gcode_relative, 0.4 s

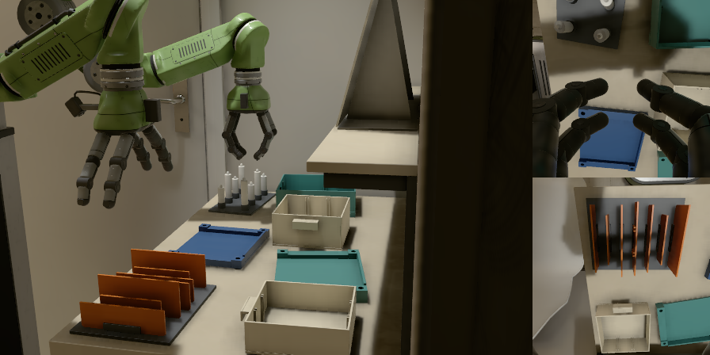R 391 -240 205, 0 0 -100, 0 100 0, 126, tips 18 -101 127, 18 102 129, -18 102 129, -18 -102 129. L 440 256 159, 0 0 -100, 100 4 0, 25, tips 18 21 147, 18 -20 146, -18 -20 146, -18 20 146. Base. Camera 794 -1053 447, -23 94 -25, 97 23 -2

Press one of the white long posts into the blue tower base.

T2 G91 G1 X-13.9 Y27.8 Z-21.1 A0.0 B-0.2 C15.6 S27.1
